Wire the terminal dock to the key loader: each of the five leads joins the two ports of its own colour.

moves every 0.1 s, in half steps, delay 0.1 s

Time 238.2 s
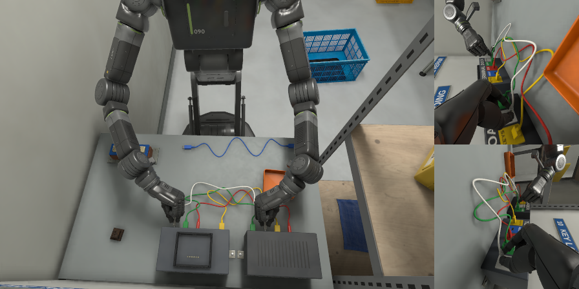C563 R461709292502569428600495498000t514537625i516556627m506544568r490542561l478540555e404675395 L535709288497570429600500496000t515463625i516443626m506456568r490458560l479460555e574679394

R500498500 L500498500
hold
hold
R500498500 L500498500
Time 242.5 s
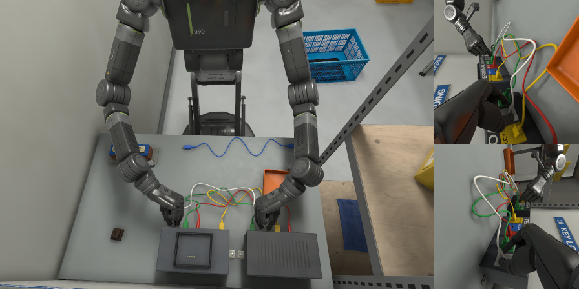C563 R461709289502569428600494498005t515532625i516560626m506544567r490542560l478540554e405675393 L535709286497571429600500496003t515466624i516440626m506456567r490458559l478460554e573678392

R501502506m500500505r500500502l501499504 L500504504498500502500m500499504
R500502504502502498500r500500502 Lm500499503r500500502l501501503
Lm500500502r500500502l501500502
R500498502m500500501r500500502 Lm500500502r500500502
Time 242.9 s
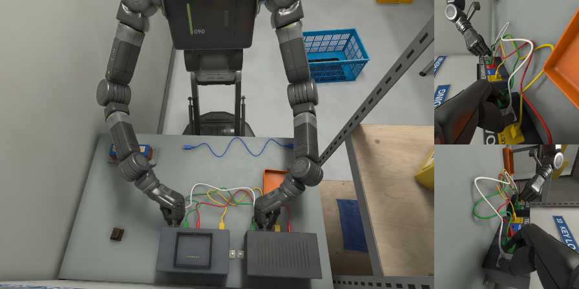C563 R461710290502569428600493496004t515533625i515561625m506544573r490542563l479539559e405675394 L535710286496570428600501496004t515466624i515439626m506455571r490458562l478461558e573678393

Rm500500501r500500502 Lr500500502l500500501
hold
Rr500499501 Lm500501501
Rr500499501 Lr500501501
Rt500507499i501495500r500499501 Lt500496501i501507500m500501502r500501502
hold
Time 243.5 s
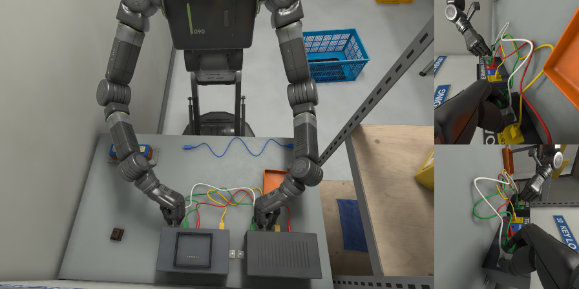C563 R461710290502570428600493496003t515534625i515560626m506544574r490541565l479539559e405675394 L535710286496570429600501496002t515466624i516440626m506456573r490459565l478461559e573678393

Ri501495500 L500496504t500495500i501507499
Rt500502499i500498499
Rt501506498i501493498m500500499r500500499l500500499 Lt501492497i501508497m500500499r500500499
Rt501510496i501489496m500500497r500500497l500500497 L500498502t501488496i502513496m500500497r500500497l501499497
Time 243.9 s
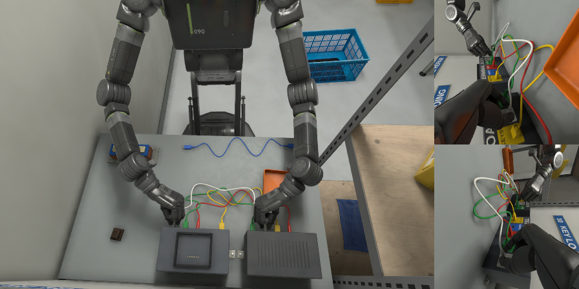C563 R461710290502570428600493495000t515537624i516558626m506544574r490540566l479539559e405675394 L535710286496570429600501496000t515464625i516443626m506456574r490459566l478461559e573678393

Rt501512496i502488496l501500497 Lt502487495i503514495
Rm500500497r500500497 Lm500500497r500500497
Rm500500497r500500497l501501498 Lm500500497r500500497l501499498
Rm500500497l500500498 Li501513495m500500497l500500498
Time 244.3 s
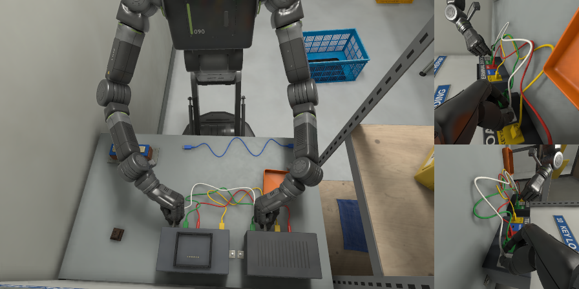C563 R461710290502570428600493495000t515537624i516557626m507544570r490540561l479540555e405675394 L535710286496570429600501496000t515463624i518444626m506456570r490459562l479460556e573678393

Rm500500497r500500497l500500498 Lm500500497r500500497l500500498
Rm500500497r500500497l500500498 Lt502490497i501511496m500500497r500500497l500500498
Lt502492498i501509497m500500497l500499498
Rm500500497r500501498l500501498 Lm500500497r500499497l500499498
Lt502491497m500500497l500499498
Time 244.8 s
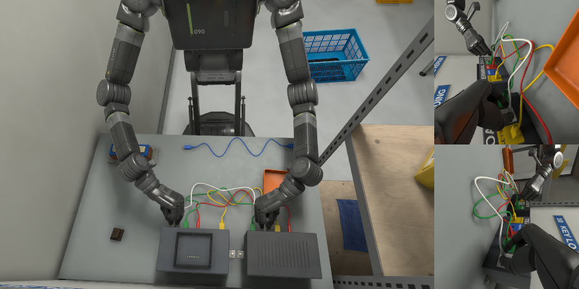C563 R461710290502570428600493495000t515537624i516557626m507544566r490540558l479540553e405675394 L535710286496570429600501496000t515464624i516444626m506456566r490459559l478459553e573678393

hold
Rm500501498r499501499l500501499
Rt502515495i502485494 Lt502493498i501507498m500499499r500499499
Rt504526489i505475488m500500499r499501500l500501500 Lt500498499i500502499m500499500r500499500
R498496502t505534482i507467481r500501500 Lt500501500i500499500m500500501r500500501
Rt505534482r500501499 Lt500502500i500499500r500501501
